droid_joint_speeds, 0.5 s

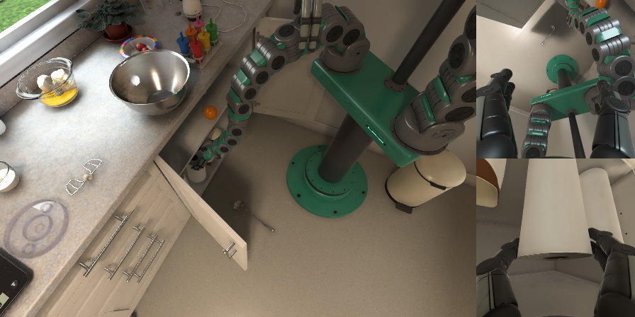R joints 12 35 -6 17 29 -15 -98, 771 -334 213, 70 -31 -64, 41 91 0, 98, tips 0 -59 146, 12 55 147, -12 57 147. L joints -31 4 -2 15 3 36 99, 434 -49 1048, 0 0 -100, -40 -92 0, 126, tips 0 75 145, 12 -74 147, -12 -74 147. Camera 804 401 1395, -19 -46 -87, -90 43 -4

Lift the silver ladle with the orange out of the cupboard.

[-0.03, -0.06, 0.00, 0.06, 0.05, 0.08, 0.05, 0.36, 0.000, 0.000, 0.000, 0.000, 0.000, 0.000, 0.000, 0.000, 0.000, 0.00, 0.00, 0.00, 0.00, 0.00, 0.00, 0.00, 0.00, 0.000, 0.000, 0.000, 0.000, 0.000, 0.000, 0.000, 0.000, 0.000]
